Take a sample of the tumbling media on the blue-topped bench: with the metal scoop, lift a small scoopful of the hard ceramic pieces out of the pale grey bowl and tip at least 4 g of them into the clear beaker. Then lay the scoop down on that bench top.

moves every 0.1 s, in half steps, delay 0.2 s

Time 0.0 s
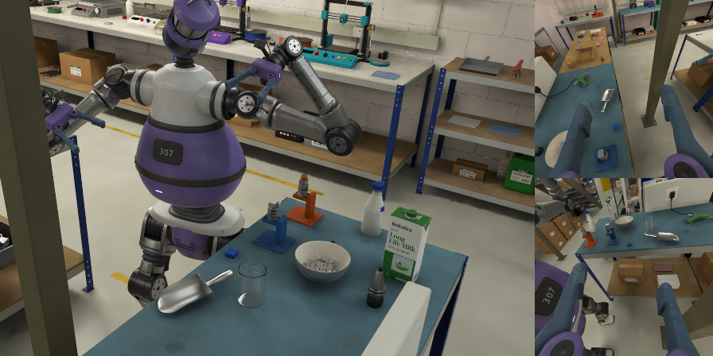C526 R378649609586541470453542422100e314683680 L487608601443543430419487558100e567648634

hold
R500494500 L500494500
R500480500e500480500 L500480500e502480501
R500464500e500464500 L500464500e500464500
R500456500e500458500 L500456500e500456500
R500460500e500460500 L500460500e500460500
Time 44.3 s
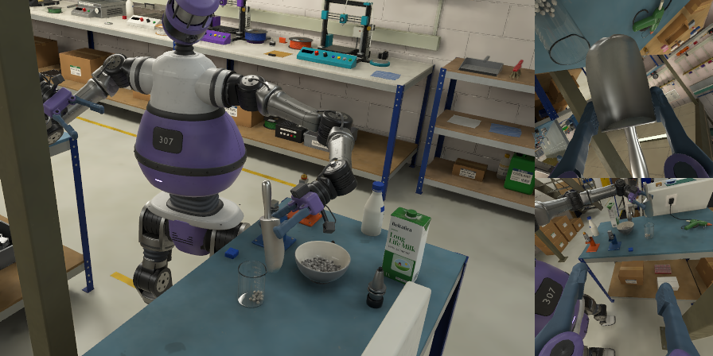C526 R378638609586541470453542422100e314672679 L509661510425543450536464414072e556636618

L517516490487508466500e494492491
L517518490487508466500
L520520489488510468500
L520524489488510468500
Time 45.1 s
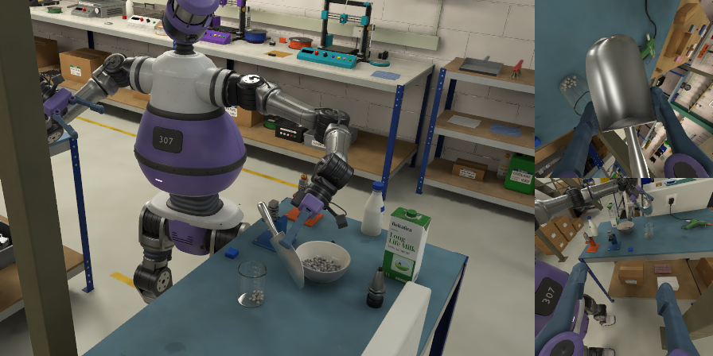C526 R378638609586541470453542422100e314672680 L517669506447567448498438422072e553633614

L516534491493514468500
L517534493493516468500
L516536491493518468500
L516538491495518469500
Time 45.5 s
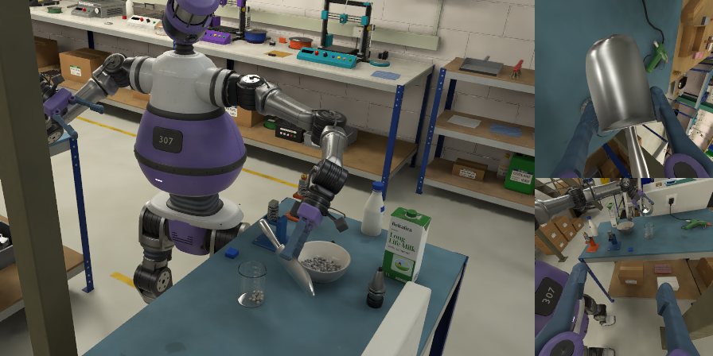C526 R378638609586541470453542422100e314672680 L521677503459576449474437427072e551634611

L516538491497518469500
L513538492497520469500
L515538493497520469500
L513538495500520468500
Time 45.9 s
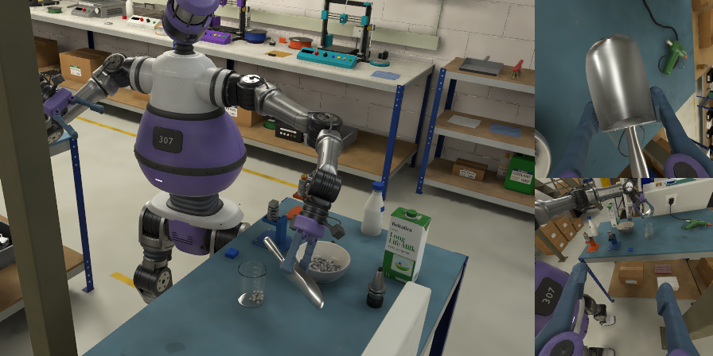C526 R378638609586541470453542422100e314672680 L525686501473583451446445437072e546635608

L512538494502520470500
L512538494502520470500
L511538495503522471500
L509540497504520473500
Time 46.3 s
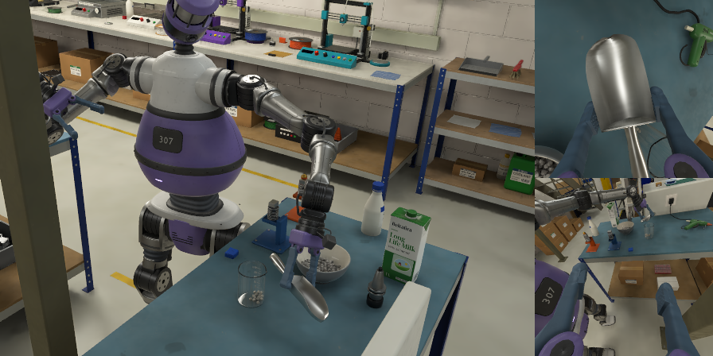C526 R378638609586541470453542422100e314672680 L527694500484587454427458446072e542637605

L509540497504518476500
L508540496503514482500
L505538496501508488500
L504532498
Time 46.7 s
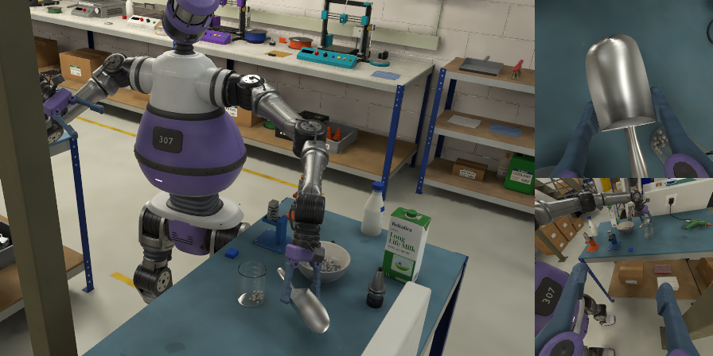C526 R378638609586541470453542422100e314672680 L530703499495591458413476457072e536639601

L502526501501500498500
L502514501
L498506499
hold
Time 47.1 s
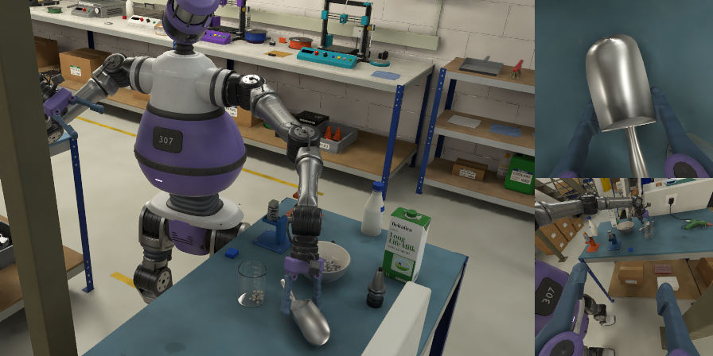C526 R378638609586541470453542422100e314672680 L531711498499591459410481460072e532643599

hold
hold
L502502501500500500523
hold
hold
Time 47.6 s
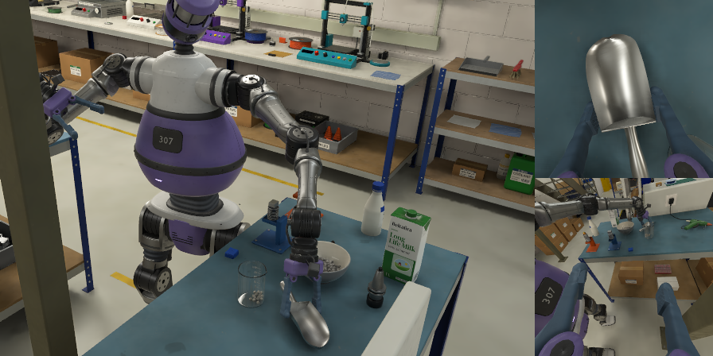C526 R378638609586541470453542422100e314672680 L530711498499591459410481460072e531643599

hold
hold
hold
L499494502
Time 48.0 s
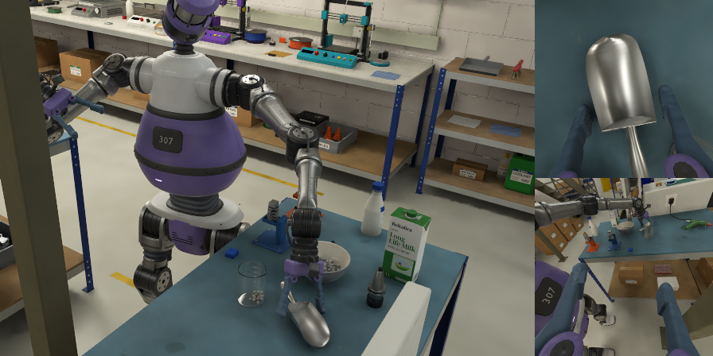C526 R378638609586541470453542422100e314672680 L531712498499591459410481460095e532643599

L499484502
L498468503
L495450507
L496434512500500500505
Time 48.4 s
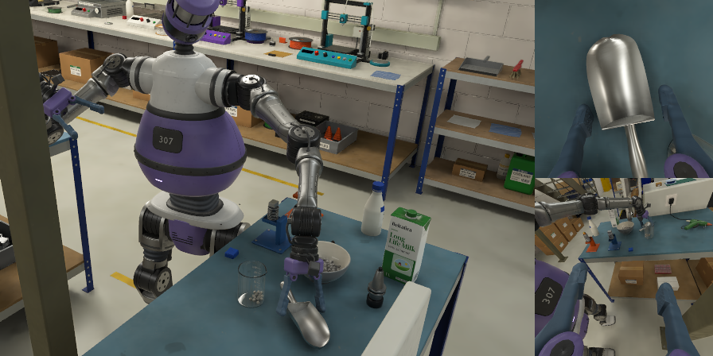C526 R378638609586541470453542422100e314672680 L531710499499591459410481460095e533642600

L493422517
L492422519
L493430517
L494446513
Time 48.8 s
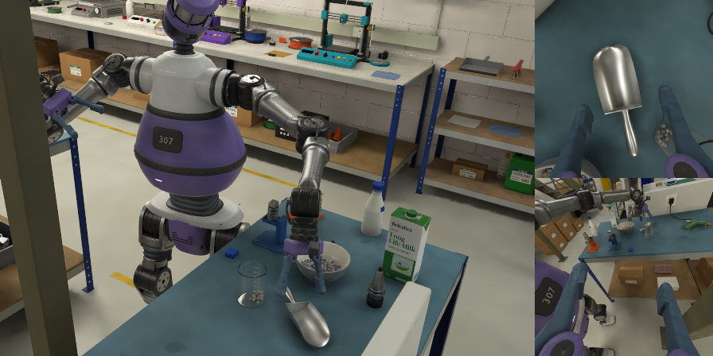C526 R378638609586541470454542422100e314672680 L529696501499591458410481460099e540636603

L497464508
L498480503
hold
hold
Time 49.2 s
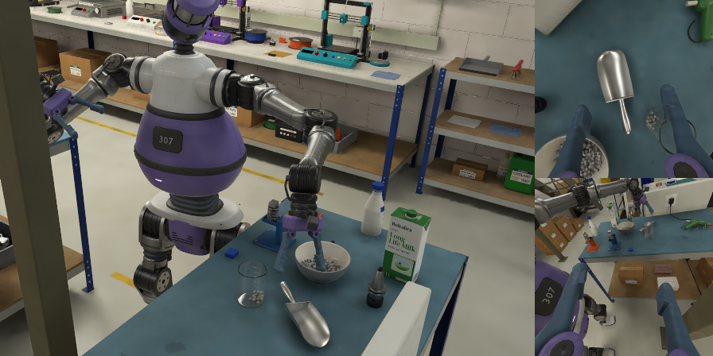C526 R378638609586541470454542422100e314672680 L528684504499591458410481460100e544631606

L500500500
hold
hold
hold
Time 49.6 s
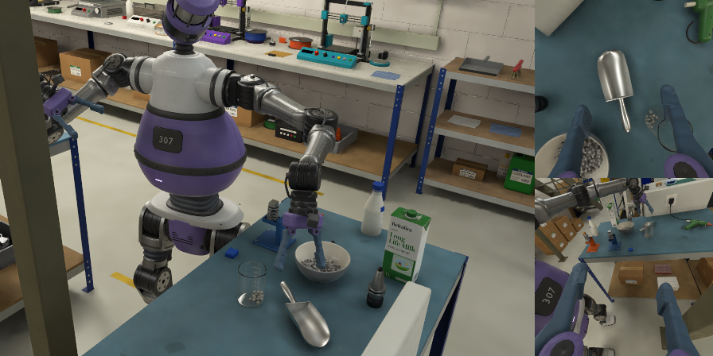C526 R378638609586541470453542422100e314672680 L528683504499591459410481460100e544631606

hold
hold
hold
hold
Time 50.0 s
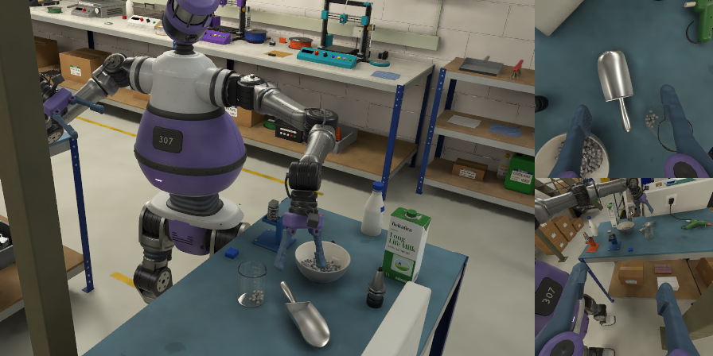C526 R378638609586541470453542422100e314672680 L528683504499591459410481460100e544631606

done
